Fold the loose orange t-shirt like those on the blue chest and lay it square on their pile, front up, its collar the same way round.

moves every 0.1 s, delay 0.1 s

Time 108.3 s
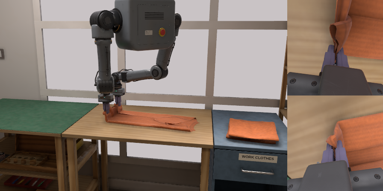C514 R454653798502600499595498468008e528582750 L438653751502600500595498468008e449584663

R518483494502500503500 L517482493501500504500
R518482494502500504500 L518482494501500503500
R519482493501500504500 L519482494501500503500
R518482493501500503500 L518482494502500504500
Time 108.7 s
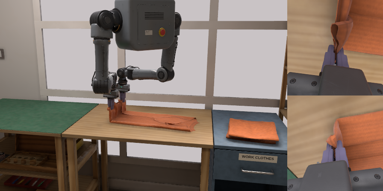C514 R462645795496600501595504468008e537584741 L446645749496600501595504468008e445584658

R517482494501500503500 L517482494502500504500
R518482494501500503500 L518482493501500503500
R519482493501500503500 L519481494501500503500
R518482493501500504500 L519481493501500503500
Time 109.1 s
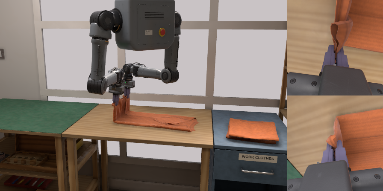C514 R471636792491600503594509468008e543584732 L455636746491599504594510468008e438584656

R517482494501501504500 L518482493501500503500
R518482494502501503500 L518482493501500503500e494499507
R518482494502500503500 L518482494501500503500e499500507
R516485494 L516485495500500503500e503500506
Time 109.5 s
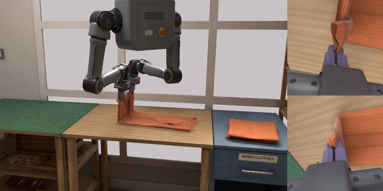C514 R479628789486599505593515467008e547583720 L463628743485599506594516468007e433583658

R512489495500500502500 L512489496500500502500e505500504
R508492498 L508493498501500501500e505501502
R504496498500500501500 L505496498500500501500e504501501
L502498499e503500501
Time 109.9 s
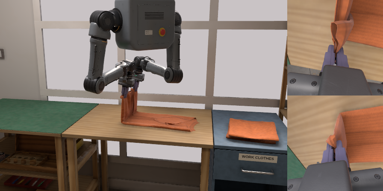C514 R485622787482598506593518468008e547580712 L469623741482598507593519469007e435583660

hold
hold
hold
hold
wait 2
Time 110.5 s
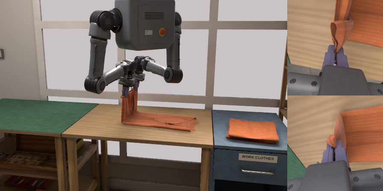C514 R485622787482598506593519468008e546580711 L469622741482598506593519468007e436583660

hold
hold
Re507501503
hold
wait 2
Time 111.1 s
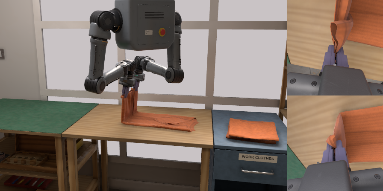C514 R485622787482598506593519468008e548580712 L469622741482598506593519468007e436583660

B499500500
B493495500
B481488500
B468480500
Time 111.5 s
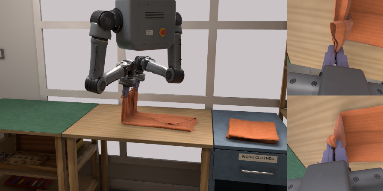C514 R486622787482598506593519468008e549580712 L471622740482598506593520468007e437583659

B459474501
B455471501
B456471501
B461475500
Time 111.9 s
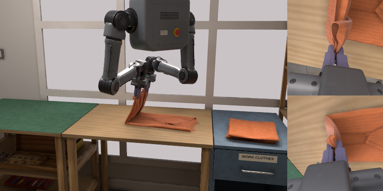C514 R508622780482598506593519468008e568580706 L492622733482598506593519469007e456584653

B470481500
B482489500
R498499501
hold
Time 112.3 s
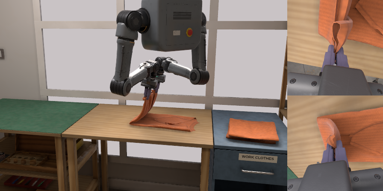C514 R521622775482598506593519468008e584580701 L506623729482598506593519469007e471583648

hold
hold
hold
hold
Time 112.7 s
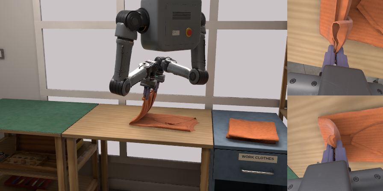C514 R520622776482598506593519468008e583580701 L504622729482598506593519469007e471583648

hold
hold
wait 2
R500497500 L500498500
R500491500e500491500 L500491500e500491500
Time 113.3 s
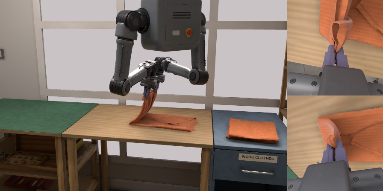C514 R520622776482598506593519468008e583580701 L504622729482598506593519469007e471583648

R500483500e500482500 L500483500e500482500
R500479500e500478500 L500479500e500478500
R500482500e500479500 L500481500e499479500
R500487500e500485500 L500487500e499485500
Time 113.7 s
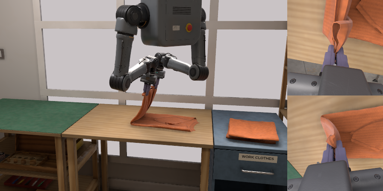C514 R520614776482598506593519468008e583574701 L504615729482598506593519469007e471577648

hold
hold
hold
hold
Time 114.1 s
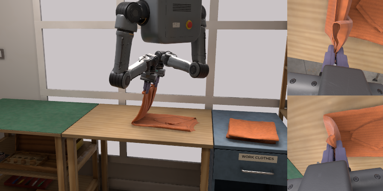C514 R520612775482598506593519468008e583570701 L504613729482598506593519469007e471573648

hold
hold
hold
B494496500
